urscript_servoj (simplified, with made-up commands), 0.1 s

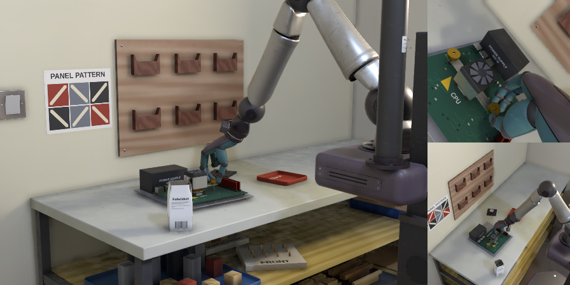R joints -21 40 -5 112 -34 -10 31, 534 175 56, 0 -1 -100, 92 39 0, 11, tips 15 34 123, 23 64 125, 6 57 124, -10 43 56, -22 42 51. Torso joints 725. Base. Camera -819 1132 445, 81 -57 -17, -58 -82 0
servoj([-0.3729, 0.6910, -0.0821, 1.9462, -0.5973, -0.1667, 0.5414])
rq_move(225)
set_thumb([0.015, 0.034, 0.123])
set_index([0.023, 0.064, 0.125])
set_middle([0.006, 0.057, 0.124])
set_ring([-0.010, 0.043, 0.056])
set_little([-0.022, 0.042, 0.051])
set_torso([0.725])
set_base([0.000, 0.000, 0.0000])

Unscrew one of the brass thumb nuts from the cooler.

servoj([-0.1363, 0.7031, 0.1497, 1.9288, -0.8535, -0.1533, 0.5235])
rq_move(255)
set_thumb([0.016, 0.059, 0.113])
set_index([0.021, 0.045, 0.119])
set_middle([0.006, 0.050, 0.121])
set_ring([-0.010, 0.044, 0.055])
set_little([-0.021, 0.041, 0.052])
set_base([0.000, 0.000, 0.0001])
